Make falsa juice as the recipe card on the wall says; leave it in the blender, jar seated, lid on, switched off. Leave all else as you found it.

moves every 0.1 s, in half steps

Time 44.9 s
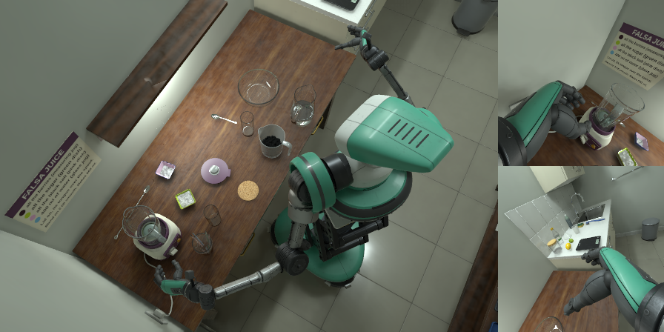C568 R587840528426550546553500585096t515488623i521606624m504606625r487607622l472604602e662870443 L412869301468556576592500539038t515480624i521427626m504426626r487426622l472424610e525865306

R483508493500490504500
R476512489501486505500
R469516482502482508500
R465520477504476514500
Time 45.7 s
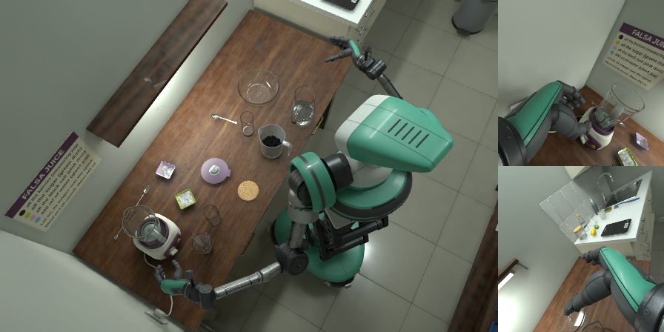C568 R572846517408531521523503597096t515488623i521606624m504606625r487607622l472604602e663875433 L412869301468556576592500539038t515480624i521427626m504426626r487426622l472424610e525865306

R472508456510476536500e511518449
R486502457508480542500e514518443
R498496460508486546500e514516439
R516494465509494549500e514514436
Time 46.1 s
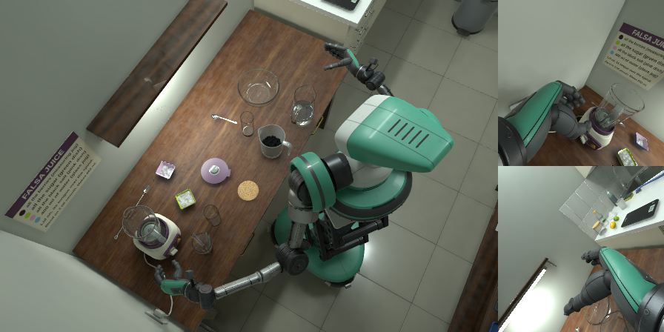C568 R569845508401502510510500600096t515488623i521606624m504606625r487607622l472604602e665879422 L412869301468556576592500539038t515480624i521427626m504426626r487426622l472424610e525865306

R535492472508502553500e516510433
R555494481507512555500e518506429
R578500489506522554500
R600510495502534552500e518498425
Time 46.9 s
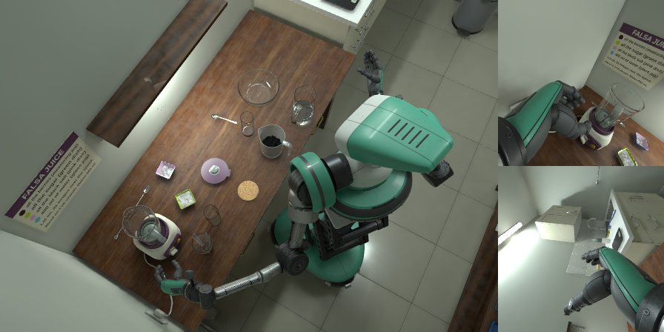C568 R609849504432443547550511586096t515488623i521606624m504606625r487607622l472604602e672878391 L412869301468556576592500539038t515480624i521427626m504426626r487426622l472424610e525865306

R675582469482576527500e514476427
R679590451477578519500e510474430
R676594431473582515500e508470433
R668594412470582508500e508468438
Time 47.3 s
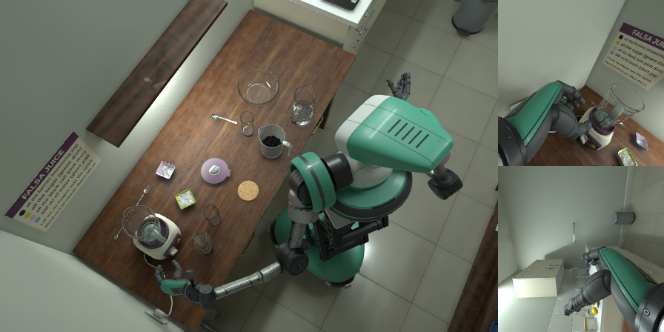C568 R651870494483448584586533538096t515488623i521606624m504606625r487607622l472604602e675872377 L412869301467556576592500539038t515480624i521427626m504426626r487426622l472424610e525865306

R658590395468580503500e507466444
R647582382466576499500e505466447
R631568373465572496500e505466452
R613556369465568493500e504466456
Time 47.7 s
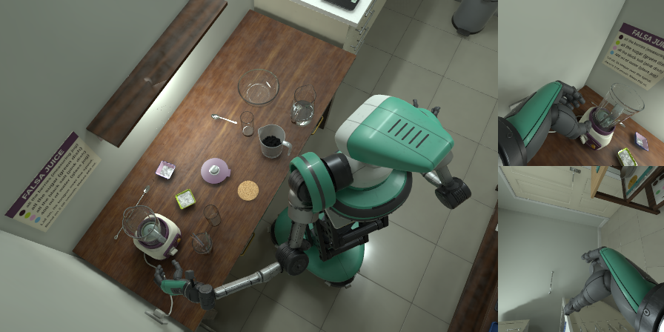C568 R678886472524467591593535488096t515488623i521606624m504606625r487607622l472604602e677864365 L412869301468556576592500539038t515480624i521427626m504426626r487426622l472424610e525865306

R594542369467564490500e503468463
R579530375467558490500e500470468
R565520383469550489500e501472470
R551512396473544491500e501476475
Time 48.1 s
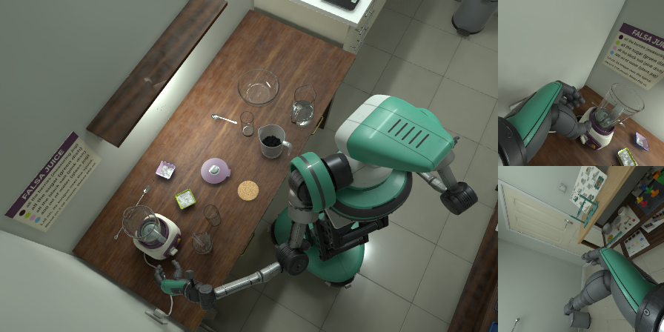C568 R698894442561487578579518442096t515488623i521606624m504606625r487607622l472604602e678857358 L412869301468556576592500539038t515480624i521427626m504426626r487426622l472424610e525865306

R537506413477538491500e499482481
R527500430482530494500e499484486
R518500448487522495500e500488488
R512500468490514497500e500494493
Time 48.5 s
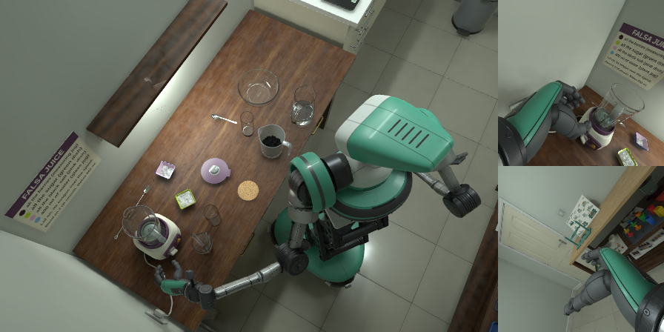C568 R704895428575493566567507426096t515488623i521606624m504606625r487607622l472604602e678853354 L412869301467556576592500539038t515480624i521427626m504426626r487426622l472424610e525865306

R506498485497508498500e499498497
R502498497
hold
R499500502500500500500
hold
L499500502
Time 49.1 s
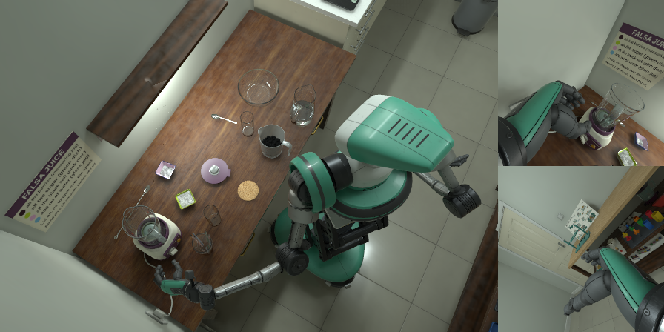C568 R704895427576494565565506424096t515488623i521606624m504606625r487607622l472604602e678853354 L412869301468556576592500539038t515480624i521427626m504426626r487426622l472424610e525865306

R500500500 L500500504 B500500501
L498500511500502500500 B500501503
L498498515 B499502505
L496498519500504500500 B499502506
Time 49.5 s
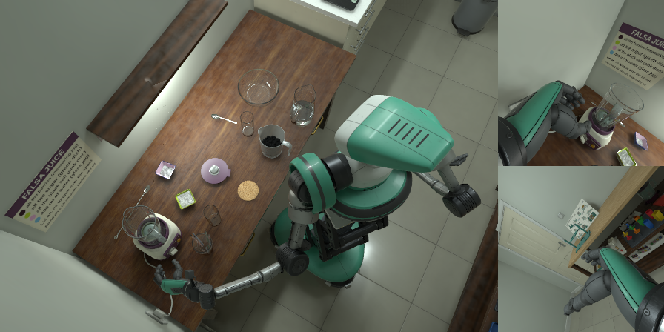C568 R704895427576494565565506425096t515488623i521606624m504606625r487607622l472604602e677853354 L412869301468556576592500539038t515480624i521427626m504426626r487426622l472424610e525866306

L494500522 B498502507
L494500527500504500500 B498503509
L493500533500504500500 B498504511
L492500537500506500500 B498504512
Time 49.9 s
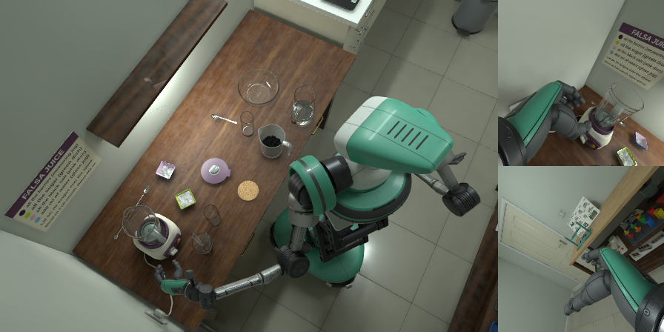C568 R701895429574494567568506427096t515488623i521606624m504606625r487607622l472604602e677853355 L412869301468556576592500539038t515480624i521427626m504426626r487426622l472424610e526866304

L489500542500506500500 B498505513
L489500547500506500500 B498505515
L490498550500506500500 B498505517
L490500554500506500500 B497505518
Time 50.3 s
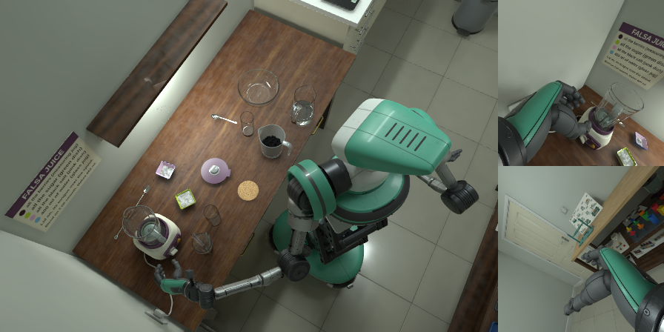C568 R697895433571494570571506430096t515488623i521606624m504606625r487607622l472604602e677853357 L412869301468556576592500539038t515480624i521427626m504426626r487426622l472424610e526868302

L490498557500508500500 B496507518
L488500560502508501500 B496507519
L487500562502508501500 B496507521
L485502565500510500500 B496507522
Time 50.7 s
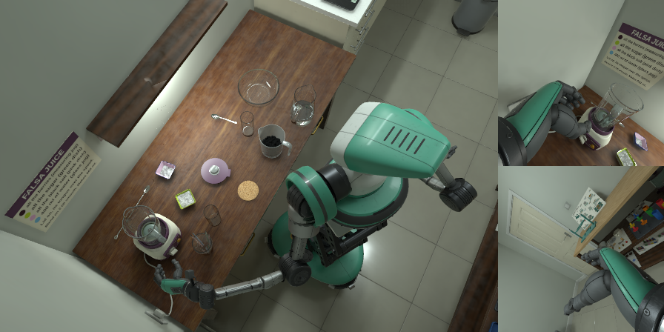C568 R692895436567494574575506434096t515488623i521606624m504606625r487607622l472604602e676853360 L412870301467556576592500539038t515480624i521427626m504426626r487426622l472424610e528869298

L488498569500510500500 B496508523
L486498573500510500500 B496508523
L486500573500510500500 B496508524
L485498574500510500500 B496508524
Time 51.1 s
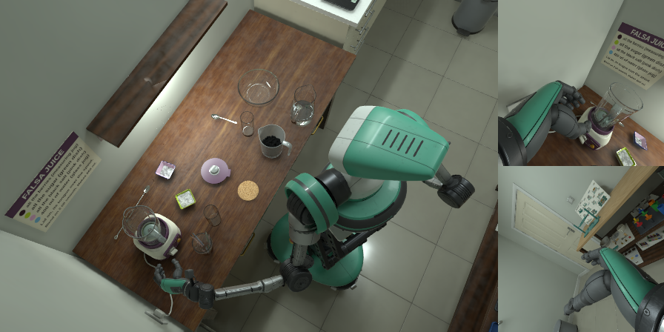C568 R685895440561494579579506439096t515488623i521606624m504606625r487607622l472604602e674853363 L412870301468556576592500539038t515480624i521427626m504426626r487426622l472424610e528871293

L486498577500510500500 B496508525
L486498580500510500500 B496508525
L486500580500510500500 B495508526
L486500580502512501500 B495509526
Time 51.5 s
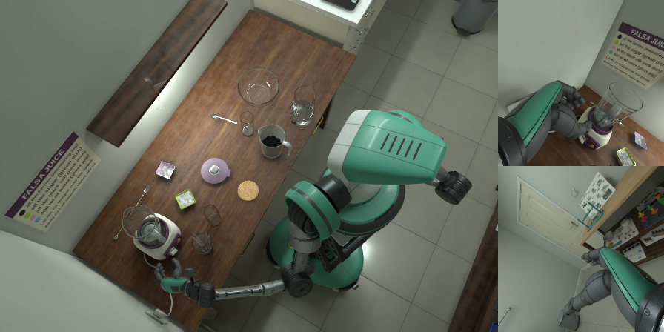C568 R678895444555494583583506445096t515488623i521606624m504606625r487607622l472604602e673853366 L412869302468556576592500539038t515480624i521427626m504426626r487426622l472424610e529872288

L485500579502512501500 B495509526
L486500577500510500500e484502504 B496509526
L485498579500510500500e483500502 B496509526
L486498580500510500500 B496509526
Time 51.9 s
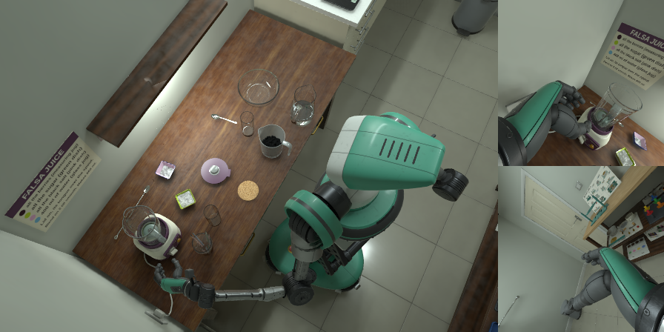C568 R671895447550494586587506450096t515488623i521606624m504606625r487607622l472604602e671853369 L411869302468556576592500539038t515480624i521427626m504426626r487426622l472424610e530873282

L486498580500512500500 B495508526
L486500577500512500500 B495508526
L488498574500510500500 B495508525
L487498571500508500500 B496508524
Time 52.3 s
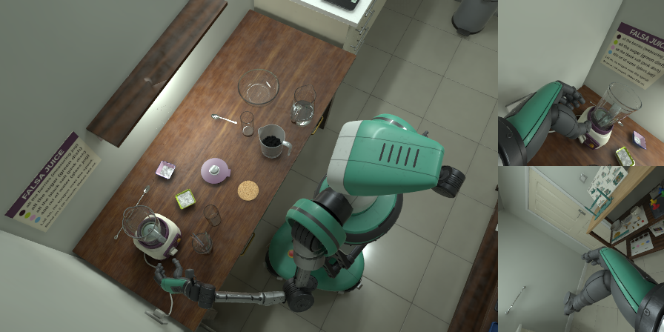C568 R663895450543494590590506457096t515488623i521606624m504606625r487607622l472604602e669853372 L412869302468556576592500538038t515480624i521427626m504426626r487426622l472424610e530874276

L486498573502510501500 B496508523
L487500571502510501500 B496508522
L487500566500508500500 B496507522
L488500560500508500500 B497507521
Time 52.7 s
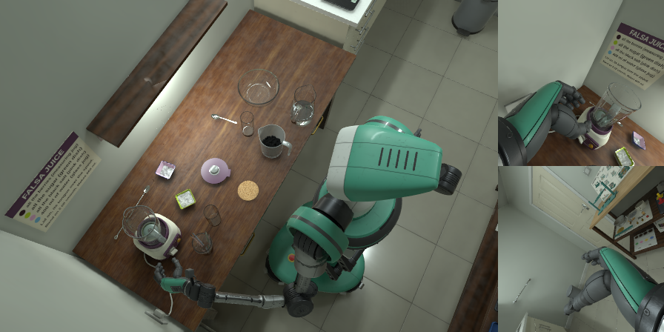C568 R655895452537494593593506464096t515488623i521606624m504606625r487607622l472604602e666853375 L411869302468556576592500539038t515480624i521427626m504426626r487426622l472424610e530875272

L489498559500508500500 B497507520
L489498559500508500500 B497506518
L490500554500508500500 B497505518
L492500551500506500500 B497505517
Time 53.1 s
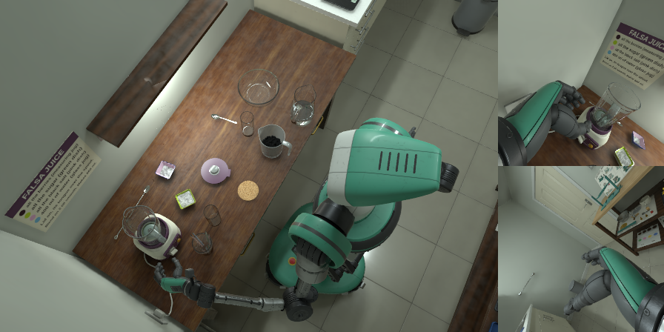C568 R649895453532494595595506469096t515488623i521606624m504606625r487607622l472604602e665853377 L412870302468556576592500538038t515480624i521427626m504426626r487426622l472424610e529875269

L492498546500506500500 B497505515
L492498542500506500500 B497505513
L493498535500506500500 B498505512
L494500531 B498504511
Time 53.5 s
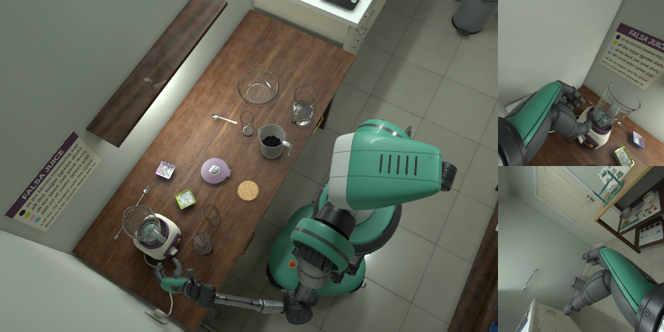C568 R646895454529494596596506472096t515488623i521606624m504606625r487607622l472604602e663853378 L412869302468556576592500538038t515480624i521427626m504426626r487426622l472424610e529875266

L493500528500504500500 B499503509
L495498525 B499502508
L498498520 B499502506
L499500513500502500500 B499501505
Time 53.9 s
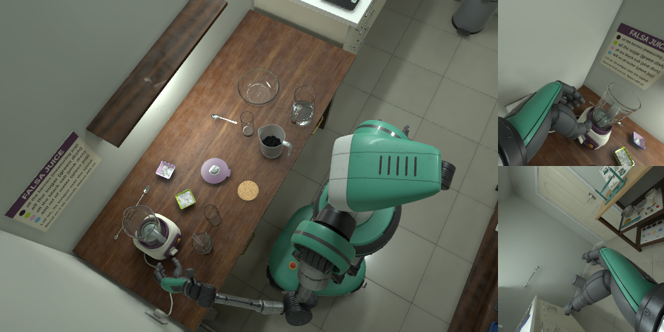C568 R643895454526494596596506474096t515488623i521606624m504606625r487607622l472604602e662853379 L412869302468556576592500539038t515480624i521427626m504426626r487426622l472424610e529876265

L499500509 B499501503
L498500503
L498500499 B500501501
L500500500 B501501502
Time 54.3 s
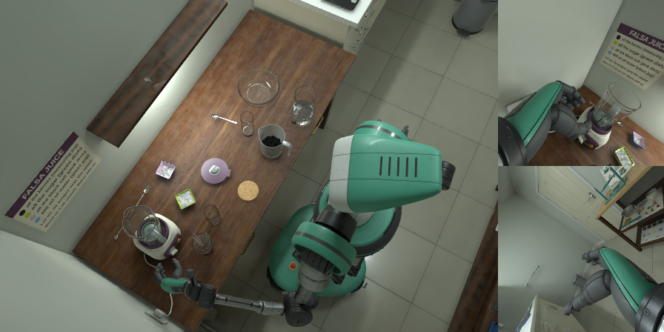C568 R642895454526494596597506475096t515488623i521606624m504606625r487607622l472604602e662853379 L412869301468556576592500539038t515480624i521427626m504426626r487426622l472424610e529876264

L501500505 B501501503
L499500513 B501501505
L499498518500502500500 B501502507
L499498522500504500500e495496497 B501503508
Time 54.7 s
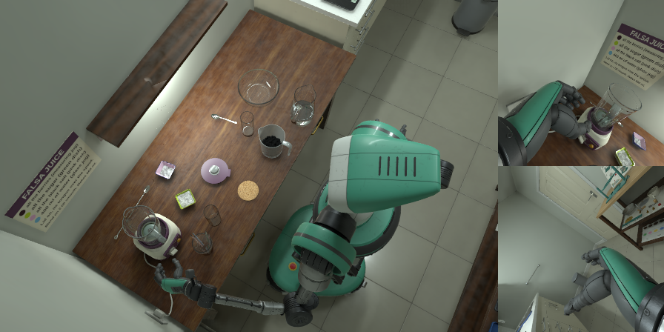C568 R640895455524494597597506476096t515488623i521606624m504606625r487607622l472604602e661853380 L412869301467556576592500539038t515480624i521427626m504426626r487426622l472424610e529876264

L499500525500504500500 B501504509
L499500530500504500500 B501504511
L499500534502506501500 B502504513
L499498538500506500500 B502505514
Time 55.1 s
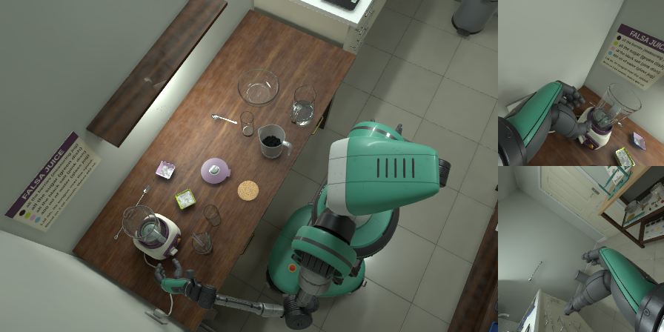C568 R635895456521494598598506479096t515488623i521606624m504606625r487607622l472604602e659853381 L412869301468556576592500539038t515480624i521427626m504426626r487426622l472424610e529876262

L499498541500506500500 B502505515
L499498546500506500500 B502506516
L499500546500508500500 B503506518
L501500551500508500500 B503507519
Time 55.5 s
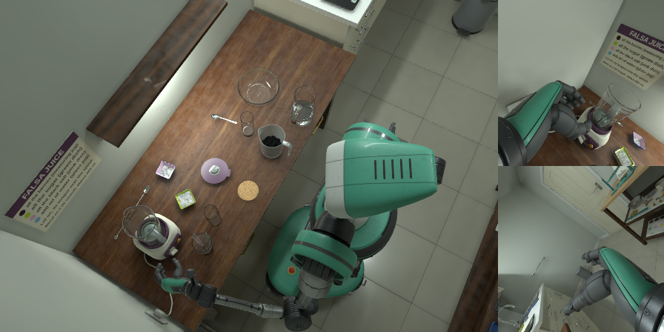C568 R628895457517494598598506483096t515488623i521606624m504606625r487607622l472604602e655853384 L412869301468556576592500539038t515480624i521427626m504426626r487426622l472424610e528876260

L498500552500508500500 B503507520
L499500557500508500500 B503507521
L498498559502508501500 B503507522
L499500562500510500500 B503508523
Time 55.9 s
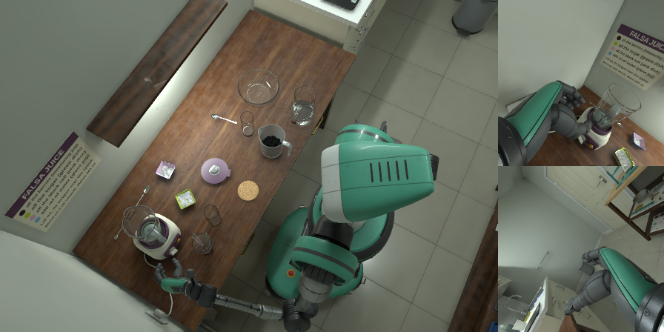C568 R618895458510494599599506490096t515488623i521606624m504606625r487607622l472604602e650853387 L412869301467556576592500539038t515480624i521427626m504426626r487426622l472424610e528877259

L501498563500510500500 B503508523
L499500562500510500500 B503508524
L499498566502510501500 B503508524
L499498569500510500500 B503509525
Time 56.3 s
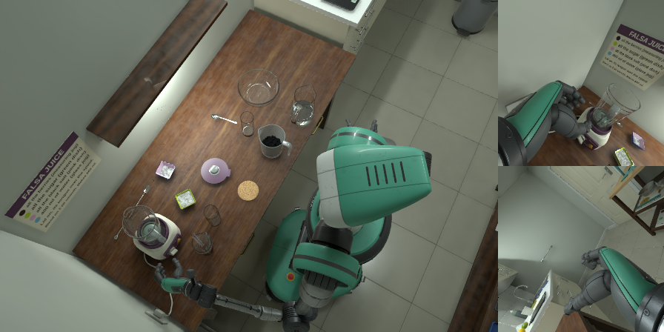C568 R607895458503494600600506497096t515488623i521606624m504606625r487607622l472604602e644853389 L412869301467556576592500539038t515480624i521427626m504426626r487426622l472424610e527878257

L499498569500510500500 B504509526
L499500569500510500500 B504509526
L499500569500510500500 B504509526
L498498571500512500500e479500516 B503509526
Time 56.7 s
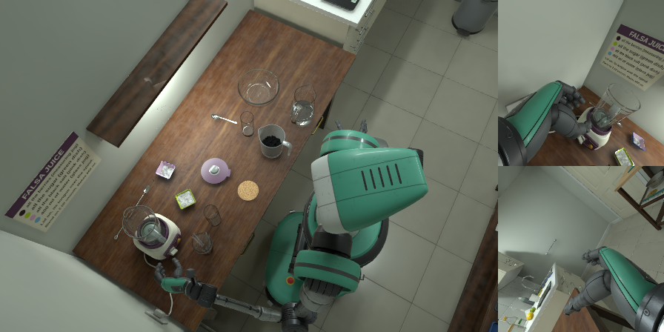C568 R597895458497494600600506504096t515488623i521606624m504606625r487607622l472604602e638853392 L412869301467556576592500539038t515480624i521427626m504426626r487426622l472424610e526879256

L499498569500512500500e478500515 B503509526
L499498569500510500500e480502519 B503509526
L501498570502510501500 B504509526
L499498569502510501500 B504509526
